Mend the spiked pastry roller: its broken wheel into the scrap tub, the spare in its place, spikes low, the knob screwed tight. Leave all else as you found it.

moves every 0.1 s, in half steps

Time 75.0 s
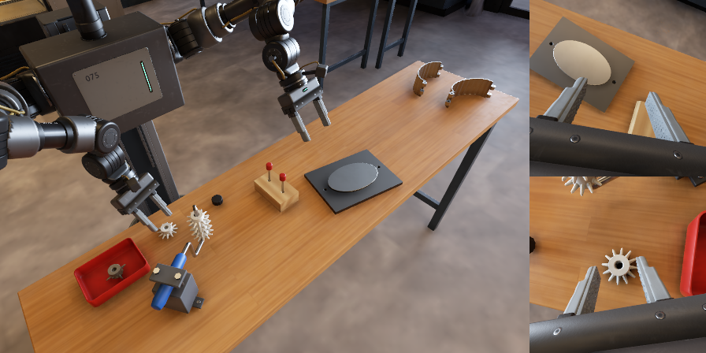C546 R422681379549583473452500412047e375583351 L528640419542581460431500427075e515574504

hold
hold
hold
R510510494
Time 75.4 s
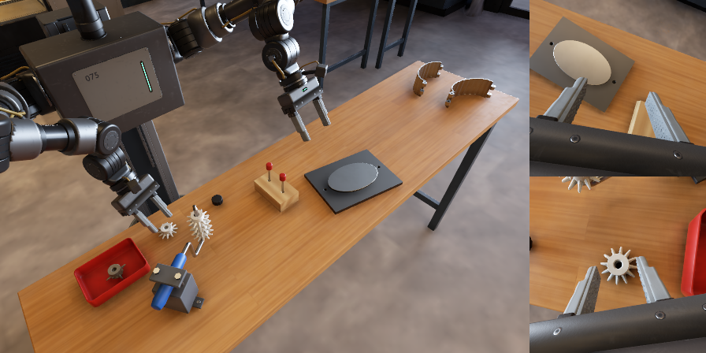C546 R422682378549583473452500412047e375584351 L528640419542581460431500427075e515574504

R520520490
R517522489
R507514496 L500500500
R500506500
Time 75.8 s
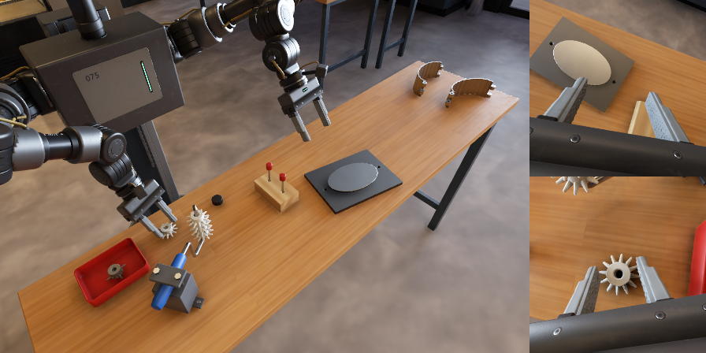C546 R425685377549583473452500412047e375588349 L528640419542581460431500427075e515574504

hold
hold
R500500500500500500474
hold
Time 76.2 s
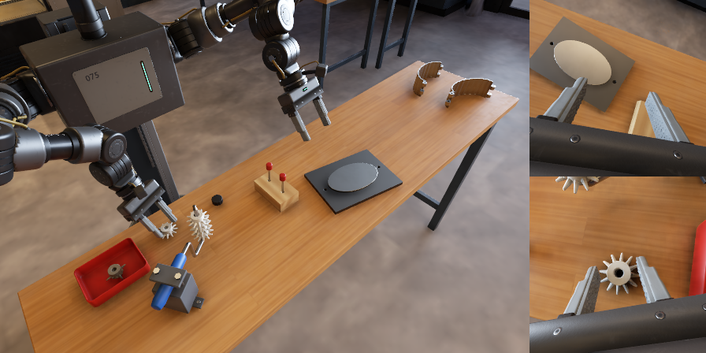C546 R425685377549583473452500412047e375589349 L528640420542581460431500427075e515574505

hold
hold
hold
hold
R500498500
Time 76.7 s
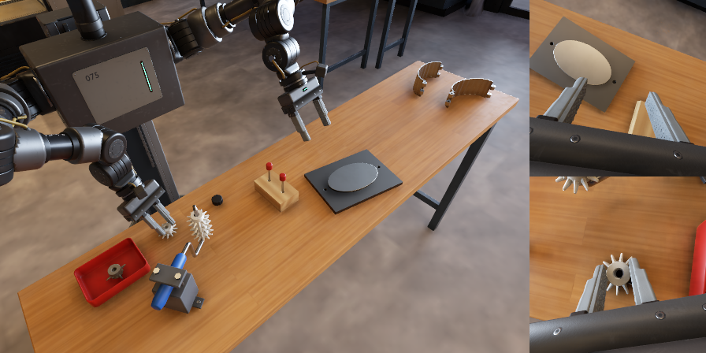C546 R425685377549583473452500412029e375589349 L528640420542581460431500427075e515574505

R500484500500500500490
R500466500e492462510
R502438499e481436515
R508416497500498500500e466420517
